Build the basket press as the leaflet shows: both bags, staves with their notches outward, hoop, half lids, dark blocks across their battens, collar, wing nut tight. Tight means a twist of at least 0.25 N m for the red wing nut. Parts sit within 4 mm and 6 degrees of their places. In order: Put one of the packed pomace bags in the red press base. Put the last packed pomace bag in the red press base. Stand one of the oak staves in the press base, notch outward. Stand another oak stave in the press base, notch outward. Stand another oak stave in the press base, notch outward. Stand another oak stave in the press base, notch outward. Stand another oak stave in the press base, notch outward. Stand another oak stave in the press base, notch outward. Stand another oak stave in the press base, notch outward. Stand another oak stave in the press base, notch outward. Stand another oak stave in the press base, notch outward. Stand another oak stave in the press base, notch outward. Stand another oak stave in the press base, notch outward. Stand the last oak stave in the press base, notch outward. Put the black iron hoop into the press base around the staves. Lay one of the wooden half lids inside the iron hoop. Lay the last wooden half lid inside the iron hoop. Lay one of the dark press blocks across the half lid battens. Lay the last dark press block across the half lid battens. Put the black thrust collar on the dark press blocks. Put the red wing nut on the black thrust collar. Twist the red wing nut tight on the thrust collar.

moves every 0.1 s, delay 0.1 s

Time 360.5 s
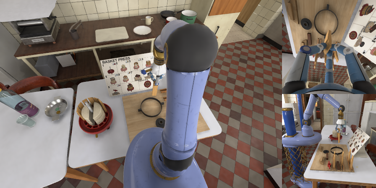C554 R522633373499600500509500600004t500485646i507505644m496504646e524533302 E487554

R444480478498511501500
R444480478499510501500
R444480477499510501500
R444480477499511501500t500514493m513489490
R444479478499511501500
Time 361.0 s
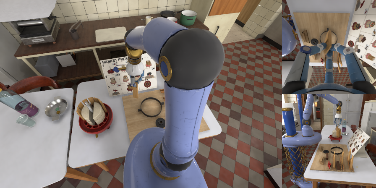C554 R491622361499600499529502596004t500485646i507505644m496504646e520530292 E487554

R445480478499510501500
R445480478499510501500
R445480478498510501500
R445480478498511501500
R445481478499511501500
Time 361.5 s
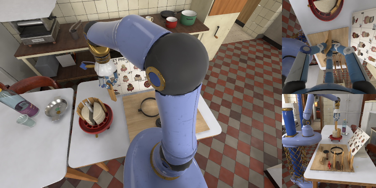C554 R460610348498600497548503588004t500485646i507504644m495504646e514531291 E487554

R446482478499510501500
R445485477499510501500
R444492477499511501500
R446505478499511501500
R449518480499510501500
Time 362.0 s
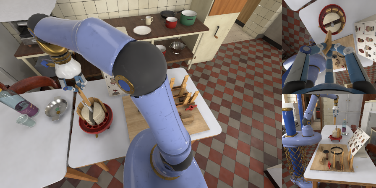C554 R429602336497600496565505576004t500485646i507504644m495504646e499537294 E487554

R454531482500508501500
R461542485500507501500
R476552490500505501500
R489558496
R499556501500501502500
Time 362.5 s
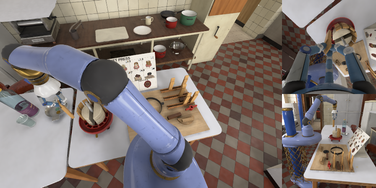C554 R407620326497600496576505565004t500485646i507504644m495504646e482547296 E487554

R505550504
R511538508m512489491
R513527511
R510518508
R504512502m515490489
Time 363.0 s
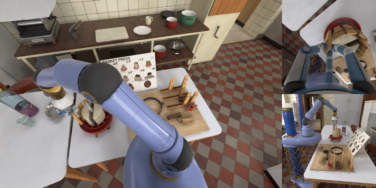C554 R409645329496600496576506565004t500485646i507504644m495504646e478551299 E487554

R500507500
hold
R501501500
hold
R500500500
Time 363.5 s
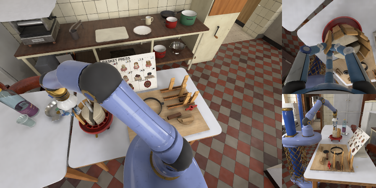C554 R410649330495600496576506565004t500485646i507505644m496504646e478552299 E487554

hold
hold
hold
R501501500
R502502501
R503503502500500499500
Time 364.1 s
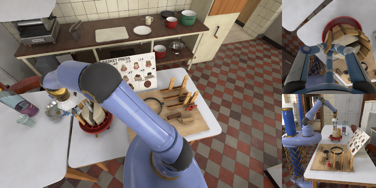C554 R410649330495600496576506565004t500485646i507505644m496504646e478552299 E487554

R503504502
R502504502
R501504501501501500500
R501505501
R500505500500500500500
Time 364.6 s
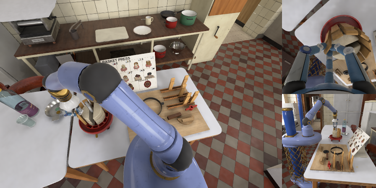C554 R411652331496600497577505564004t500485646i507505644m496504646e477552300 E487554

R500505500
R500505500
R500504500
R501505500
R501505500
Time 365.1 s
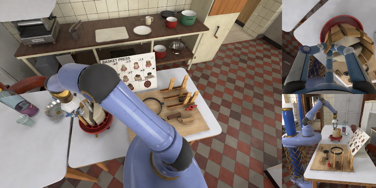C554 R411654331496600497577505564004t500485646i507505644m496504646e477554300 E487554

R500505500
R500505500
R500505500
R500503500
hold
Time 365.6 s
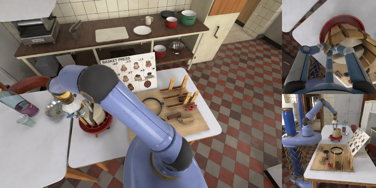C554 R411658331496600497577505564004t500485646i507505644m496504646e476555301 E487554

hold
Rt500507497i494496496m508494495
Rt500501500i499500500m501500500
Rt500499500i501500500m499500500
Rt500499500i501501500m499501500
Rt500498499i502501499m498501499
Rt500498499m498501499
Rt500496500i503501500m497501500
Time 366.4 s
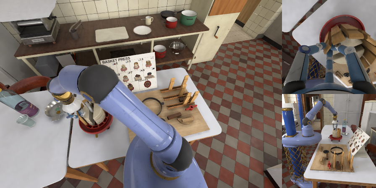C554 R411658331496600497577505564009t500482646i509506644m493506646e476555301 E487554

Rt500498500i503502501m496502500
Rt500500501i505502502m492503501
Rt500502500
Ri504502501
Rm497501501
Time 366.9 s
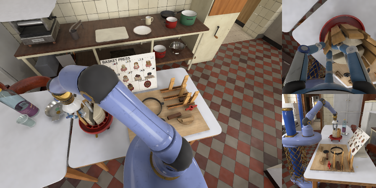C554 R411658331496600497577505564019t500480647i514508646m486509646e476555301 E487554

hold
Rm499500500
hold
R501492500
R501478500
R504463502500499500500t500498500i502501500m498501500
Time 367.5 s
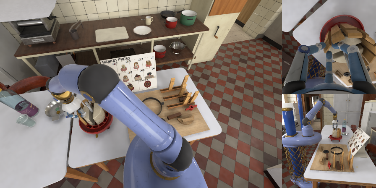C554 R411655331496600497577505564021t500481646i516510646m484509646e476554301 E487554

R510450505500498500500
R519451511500496500500
R530464516500494499500
R540481521500492499500
R549496526501490499500
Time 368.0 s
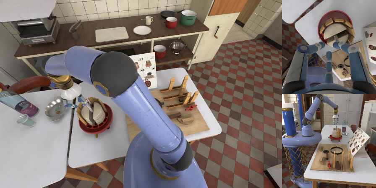C554 R422633336496600497571505570025t500479646i518511646m482510647e487544298 E487554

R554505529501489499500
R555509529500489499500
R554509529500488499500
R554509529501488499500
R555509529501489499500
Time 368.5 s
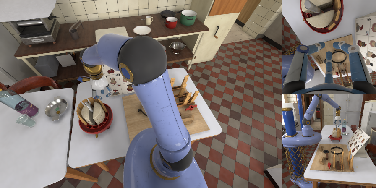C554 R451636352497600497554504584026t500479646i518511646m482510647e502538301 E487554

R555509528501489499500
R554509528501489499500
R554510528501489499500
R554510529501489500500
R554509529500489500500
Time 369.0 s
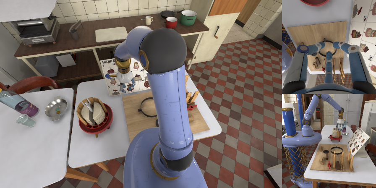C554 R482642368498600498535502594026t500479646i518511646m482510647e512537306 E487554

R554509528501489499500
R554510528501489499500
R555509529501489499500
R555509529501489499500
R554509528501489499500
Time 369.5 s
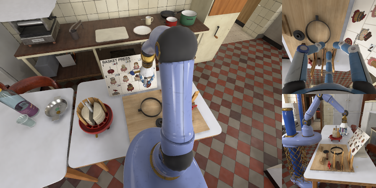C554 R512647384498600498515502599026t500479646i518511646m482510647e522540317 E487554

R554510528501489499500
R554510529501489499500
R554510529501489499500
R554510528502489500500
R553509528502489500500
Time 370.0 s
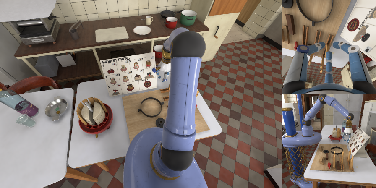C554 R543653400499600499493501600026t500479646i518511646m482510647e534549329 E487554

R548508526501490499500
R538507520501492499500
R525507513501495499500
R511508505
R501507502
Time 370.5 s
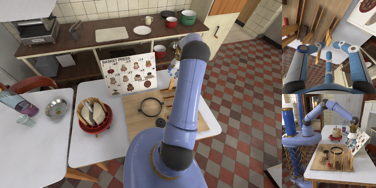C554 R563657411500600499478501598026t500479646i518511646m482510647e546562339 E487554

R499505500501500500500
hold
R500501500
hold
hold
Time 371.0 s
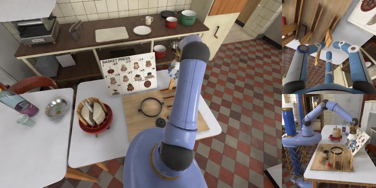C554 R564659411500600500478500598026t500479646i518511646m482510647e547563340 E487554

hold
R499507501
R499515501
R500518501
R500517500
R500510500
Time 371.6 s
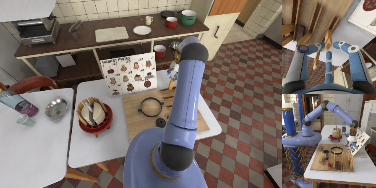C554 R563665411500600500478500598026t500479646i518511646m482510647e547565341 E487554

hold
hold
Rt500502500i499499500m502499500
Rt500505500i497498500m504498500
hold
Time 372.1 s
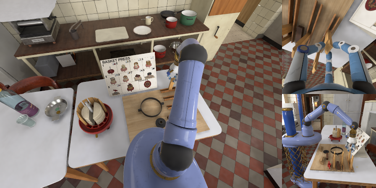C554 R563667412500600500478500598024t500480646i517510646m483510647e547566342 E487554

Rt500505500i497498500m504497500
Rt500505500i497498500m504497500
Rt500505500i497498500m504497500
Rt500499500i496498501m500500499
Ri496497500m500500499
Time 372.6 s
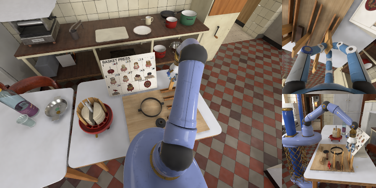C554 R563667412500600500478500598014t500486647i514508647m487508647e547566342 E487554

Rt500499499i495497499
Rt500505498i497498498m504497498
Rt500511496i492495495m511493495
Rt500516493i487491491m516490491
Rt500515492i486489490m515490491
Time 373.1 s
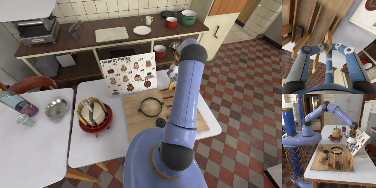C554 R563667412500600500478500598007t500486646i508507645m492507645e547566342 E487554

Rt500515492i489489492m510490492
Ri490489492m509490493
Rt500514493m508489493
hold
R500497500i491488493
R500485500
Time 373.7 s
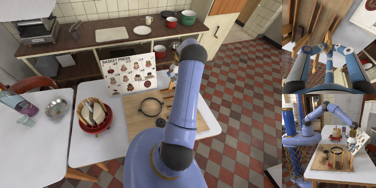C554 R563667412500600500478500598005t500487646i506506645m494506644e547566342 E487554

R498471499i492488493m508488493
R490463494500501500500
R480462487499502500500
R466469479499504500500t500516492i493488493m507488494
R455478472499505500500
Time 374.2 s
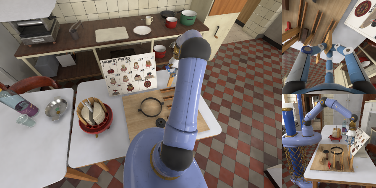C554 R557651408500600500480500598005t500486647i506505645m494506644e544557336 E487554

R449484468499505500500
R449487468499505500500
R449488468498506501500t500516491i494488493m506488493
R448488467498506501500
R448488467498506500500i494488494m505488494
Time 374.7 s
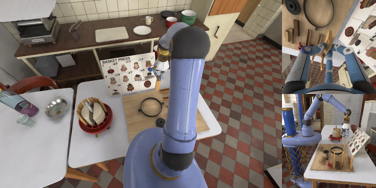C554 R529642390500600500491500600005t500486647i507505645m494505644e531542321 E487554

R448488467498506500500
R447489468499505501500
R448489468499505501500t500517491i495488495m504488495
R448488467498506501500
R448488468498506501500
